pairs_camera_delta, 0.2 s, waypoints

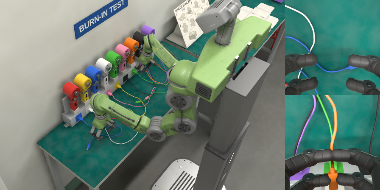R 0 -164 2122, -18 59 78, -65 53 -55, 0, tips 19 -5 130, 18 5 130, -18 12 129, -18 -10 128. L -210 204 1748, -3 68 73, -61 57 -55, 38, tips 18 27 131, 18 -27 131, -18 -27 130, -18 27 130. Base. Camera 1531, 3 -68 -73

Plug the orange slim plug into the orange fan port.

R: position x=-25 y=-15 z=+13 rotation rx=-1.5 ry=-3.4 rz=-0.3 thumb thumb_x=+0 thumb_y=+21 thumb_z=-19 index index_x=+0 index_y=-31 index_z=-29 middle middle_x=+0 middle_y=-30 middle_z=-25 ring ring_x=+0 ring_y=+30 ring_z=-24 | L: position x=+0 y=+0 z=+0 rotation rx=+0.2 ry=+0.0 rz=+0.0 grip=+1 thumb thumb_x=+1 thumb_y=+1 thumb_z=+0 index index_x=+0 index_y=+0 index_z=+0 middle middle_x=+0 middle_y=+0 middle_z=+0 ring ring_x=+0 ring_y=+0 ring_z=+0 | base forward=+0 left=+0 turn_left=+0.1
